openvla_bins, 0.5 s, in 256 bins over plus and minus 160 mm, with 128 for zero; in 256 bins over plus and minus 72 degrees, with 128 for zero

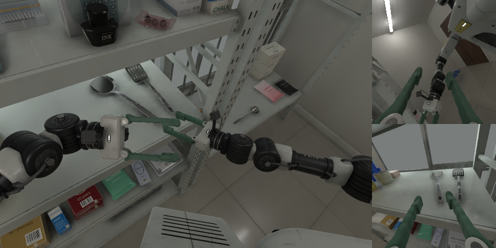R -45 -6 785, -85 -34 41, 53 -62 59, 65. L -31 38 506, 100 6 -1, -6 99 14, 65. Camera 699, 15 -60 -78

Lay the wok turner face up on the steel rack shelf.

172 163 86 128 126 126 254 128 128 128 128 128 128 254
